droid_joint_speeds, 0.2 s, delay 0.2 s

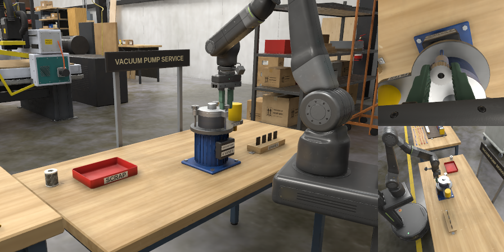R joints 13 26 97 0 56 -167, 451 -160 257, -1 0 -100, 43 90 -1, 27. Torso joints 474. Base. Camera -97 1036 514, 50 -83 -25, -86 -51 0

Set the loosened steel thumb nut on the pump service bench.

[-0.21, -0.08, -0.15, 0.01, 0.24, 0.79, 0.83, -0.001, 0.000, 0.000, 0.00]
